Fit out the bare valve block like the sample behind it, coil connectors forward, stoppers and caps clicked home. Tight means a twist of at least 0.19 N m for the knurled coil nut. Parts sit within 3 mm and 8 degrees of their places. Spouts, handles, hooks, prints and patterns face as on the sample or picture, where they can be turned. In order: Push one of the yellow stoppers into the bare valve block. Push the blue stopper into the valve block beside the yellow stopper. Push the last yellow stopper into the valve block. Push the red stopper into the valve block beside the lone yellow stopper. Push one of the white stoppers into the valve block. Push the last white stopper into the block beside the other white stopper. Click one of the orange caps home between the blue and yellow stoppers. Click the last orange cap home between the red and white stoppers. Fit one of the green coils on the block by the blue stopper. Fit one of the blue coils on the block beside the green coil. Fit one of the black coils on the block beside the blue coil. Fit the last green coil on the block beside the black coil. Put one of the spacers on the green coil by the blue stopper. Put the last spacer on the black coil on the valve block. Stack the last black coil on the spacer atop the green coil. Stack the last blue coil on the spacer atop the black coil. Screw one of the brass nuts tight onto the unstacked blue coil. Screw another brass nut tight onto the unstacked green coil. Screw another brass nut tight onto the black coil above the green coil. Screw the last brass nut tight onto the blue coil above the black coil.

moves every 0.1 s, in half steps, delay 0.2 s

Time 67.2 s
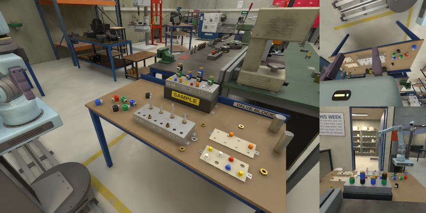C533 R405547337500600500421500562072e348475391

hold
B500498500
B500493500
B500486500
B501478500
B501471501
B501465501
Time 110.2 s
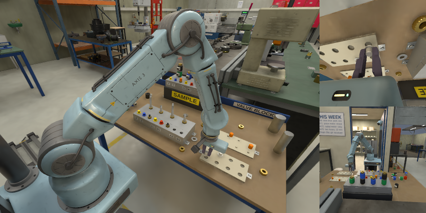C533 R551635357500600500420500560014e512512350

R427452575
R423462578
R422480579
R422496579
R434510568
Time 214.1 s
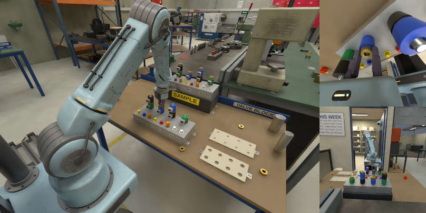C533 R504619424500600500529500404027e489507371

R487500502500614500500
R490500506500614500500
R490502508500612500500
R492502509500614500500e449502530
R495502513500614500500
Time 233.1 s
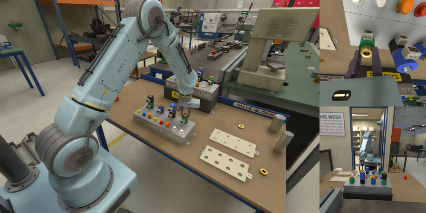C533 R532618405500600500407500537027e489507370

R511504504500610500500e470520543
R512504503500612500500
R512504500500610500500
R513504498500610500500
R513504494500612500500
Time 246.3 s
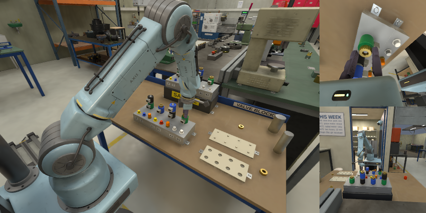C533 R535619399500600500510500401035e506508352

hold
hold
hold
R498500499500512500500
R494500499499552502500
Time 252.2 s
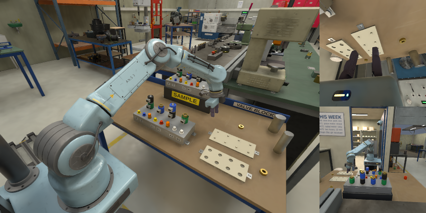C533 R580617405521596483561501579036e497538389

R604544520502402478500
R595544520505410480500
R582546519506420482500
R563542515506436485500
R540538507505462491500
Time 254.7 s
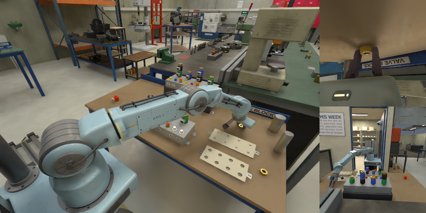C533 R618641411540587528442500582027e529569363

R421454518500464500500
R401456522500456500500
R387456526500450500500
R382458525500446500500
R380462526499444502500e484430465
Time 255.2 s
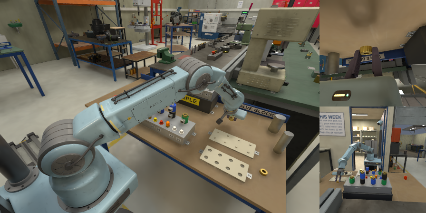C533 R599630415530587539421500561027e526544358

R381464524499446502500
R378466525500446500500
R378468525502444501500
R379470523501444503500
R380470522499444502500
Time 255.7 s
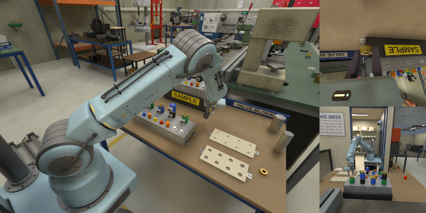C533 R563619423505587549400501509027e521523348

R377468522500444500500
R377470522500446500500
R380470522499446502500
R380468522499444502500
R380468522499444502500
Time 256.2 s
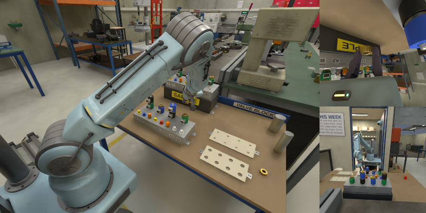C533 R530611429480587545409500458027e516516347

R379470519499446502500
R381470520502446501500
R382470518502446501500
R396480515499452502500
R416490513500462500500
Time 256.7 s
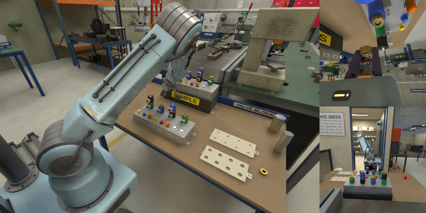C533 R501603434461587531438500422027e511512351

R445502509500474500500
R472514504500488500500
R492514502
hold
R500500500500500500500
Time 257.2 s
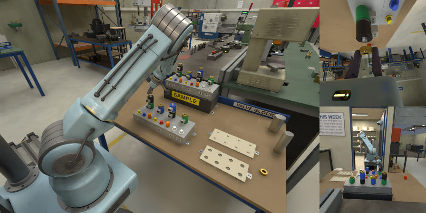C533 R484603436455587520460500408027e507513358

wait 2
R502506501
R505516503
R505520503
R502518501500500500510
R500510500500500500509
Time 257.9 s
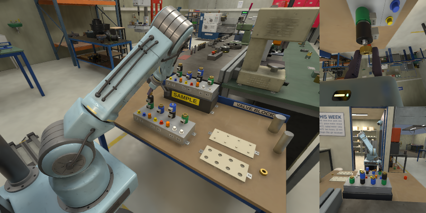C533 R485605436454587520460500408027e508515359

hold
R502502501
hold
hold
hold
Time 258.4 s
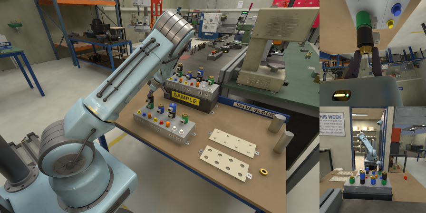C533 R485607436454587519460500408027e509516360

R504502498498480487500
R507502492492448470500
R509502493492426458500
R512502496497420454500
R515502498505422452500
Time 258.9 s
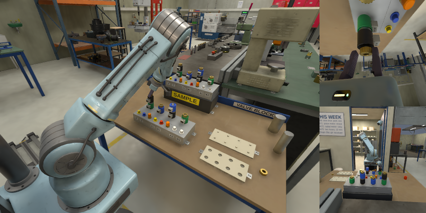C533 R485608435461591510477500403036e505515363

R515500502512422453500
R512500507512420468500
R508500510506422485464
R506500506502442497500
R502500504500474500500
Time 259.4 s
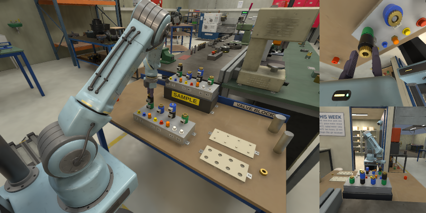C533 R489608436498600499549500413036e493509370

hold
hold
hold
hold
R499502497500528500500
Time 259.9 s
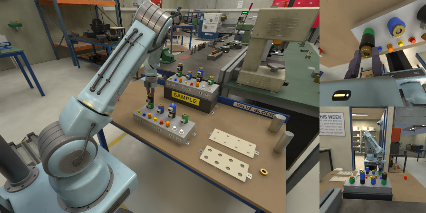C533 R489608437500600500571500429027e495510370

R494502494500572500500
R490504494500598500500
R489504496500606500500
R488504497499608502500
R487504502499612502500
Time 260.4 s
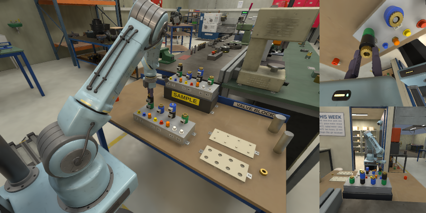C533 R488608436500600500534500406026e491508371

R488504504499612502500
R489504507499612502500
R490504508499612502500
R491504511499612502500
R495504513497614501500
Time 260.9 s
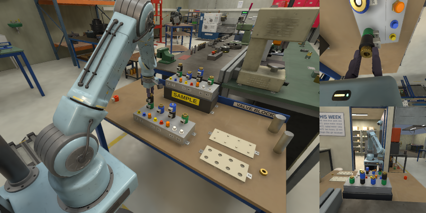C533 R485608436500600500438500422026e480504374

R497504512499614502500
R499504513499612502500
R502504513499612502500
R504504512499612502500
R507504511499614502500
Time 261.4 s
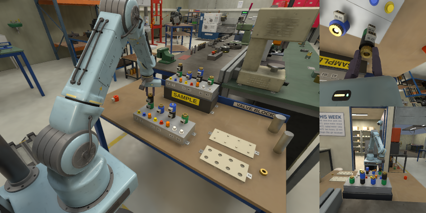C533 R484608440501600500403501524026e467504380

R510504511501614503500
R512504507501614503500
R513504505499612502500
R513504501500612500500
R514506499500614500500
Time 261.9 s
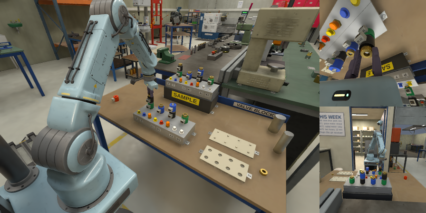C533 R486608442500600500463500593026e460505384

R514506497500614500500
R513506494500612500500
R512506491500614500500
R509506489500614500500
R507506488500614500500
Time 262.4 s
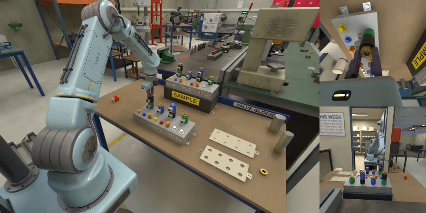C533 R489608442500600500569500573026e450509389

R505506487500612500500
R502506485500612500500
R500506488500592500500
R501506494500550500500
hold
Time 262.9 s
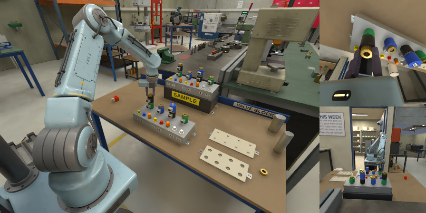C533 R490608439500600500599500487027e441512392

hold
R500500500500500500500
hold
hold
hold
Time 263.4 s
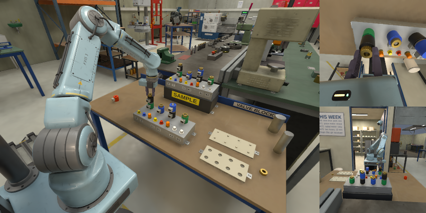C533 R490608438500600500594500467026e438513393

R502500501500500500510
R502500501500500500508
R500500500
hold
hold
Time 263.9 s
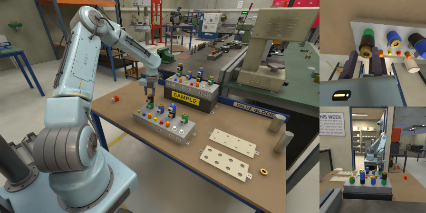C533 R490608438500600500594500467037e438513393

R502502504500468500500
R507504509500422500500
R504502512500396500500
R499500513500390500500
R494500515500390500500
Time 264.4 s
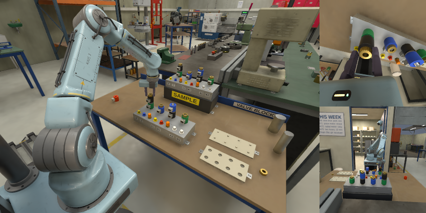C533 R491608440500600500599500514035e444511391

R492500514500390500500
R488500512500388500500
R486498508500388500500
R485500505500390500500
R485500502500390500500
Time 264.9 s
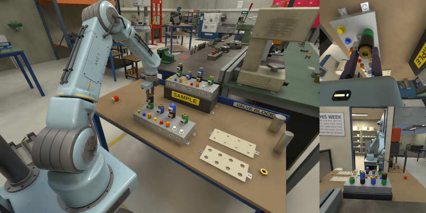C533 R489608443500600500538500593035e454508388

R484500500500390500500
R486500496500390500500
R486500492500390500500
R487500490500390500500
R491498488500388500500
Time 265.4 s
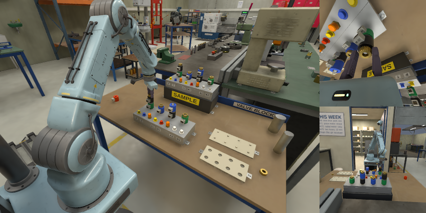C533 R485608443500600500448500585035e461506384

R494500487500390500500
R495500485500392500500
R498500485500390500500
R503500483502388501500
R506500485502390501500
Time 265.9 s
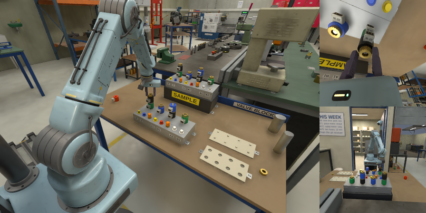C533 R483608439500600499401500487035e471504378

R510500487500388500500
R511500490500390500500
R512500491500390500500
R515500495503390499500
R514500499503392499500
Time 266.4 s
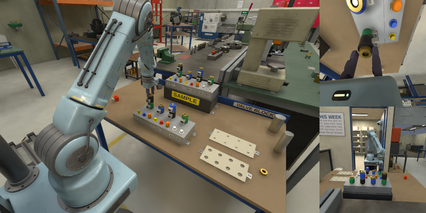C533 R485608436500600499452499412035e481504374

R516500500500394500500
R514500504500394500500
R511500509500394500500
R507500509500420500465e534522494
R504500505500462500500e522514494
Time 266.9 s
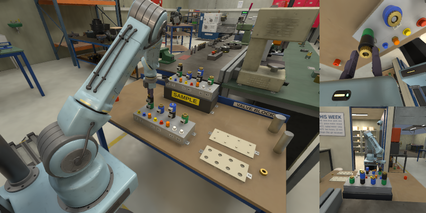C533 R489608436500600500549500413035e491508370

hold
R501500498500500500500
hold
hold
R498502496500524500500e481488505
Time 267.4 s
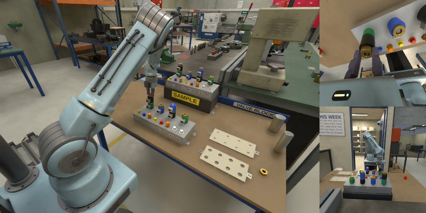C533 R490608437500600500570500429027e496511370

R494502494500566500500
R490502494500596500500
R489502496499606502500
R488502497499608502500
R487502502498610499500
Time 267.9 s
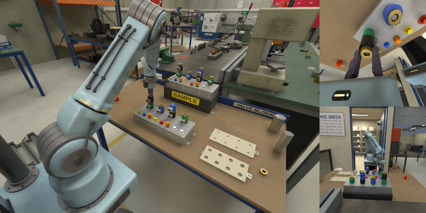C533 R488608436500600500516500401027e489507371

R486502503498612499500
R487502506499610502500
R490502508499610502500
R491502511499612502500
R493502512499612502500
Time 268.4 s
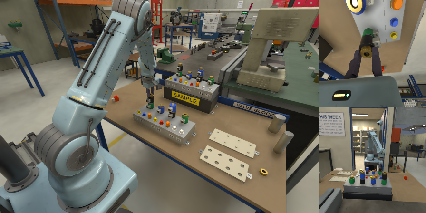C533 R485608437500600500431500428027e480504374

R496502514497610501500
R499502513499612502500
R502502513499610502500
R504504512499610502500
R507504511499610502500
